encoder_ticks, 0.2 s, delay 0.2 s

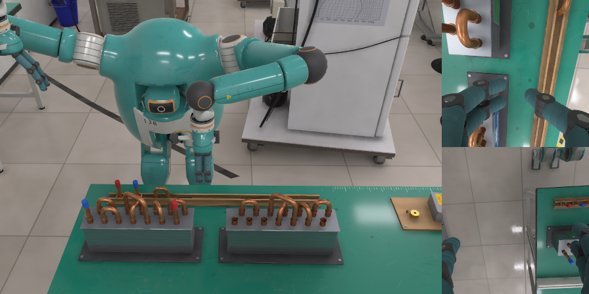R joints 144 100 -85 110 126 -115 -43, 336 -342 1201, 0 0 -100, 0 100 0, 126, tips 0 -75 146, 12 74 147, -12 74 147. L joints 114 67 -81 113 102 -85 71, 449 154 991, 5 0 -100, -100 -1 -5, 21, tips 0 20 145, 12 -19 147, -12 -18 147. Torso joints 441. Base. Camera 1313 234 1748, -79 -3 -61, -3 100 -1
3691,3188,1076,3302,3478,737,1560,126,0,-75,146,12,74,147,-12,74,147,3343,2810,1124,3337,3213,1084,2854,21,0,20,145,12,-19,147,-12,-18,147,441,0,0,2048

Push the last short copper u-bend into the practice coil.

3692,3189,1077,3302,3478,737,1560,126,0,-75,146,12,74,147,-12,74,147,3348,2629,1097,3386,3175,1134,3072,21,0,19,145,12,-19,147,-12,-19,147,441,0,0,2048
